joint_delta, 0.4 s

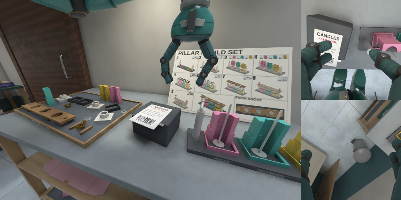R joints 98 99 -54 118 120 -107 -16, 331 -336 316, 0 0 -100, 42 91 0, 126, tips 0 -75 146, 12 74 147, -12 74 147. L joints 92 60 -64 106 -83 97 -5, 446 166 174, -1 1 -100, 32 -95 -2, 62, tips 0 40 146, 12 -38 146, -12 -40 147. Torso joints 472. Base. Head 40 22. Camera 179 60 221, 71 60 -37, 64 -76 0

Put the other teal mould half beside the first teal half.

L405709544616527462387501t500499500i500500500m500500500 B500500500
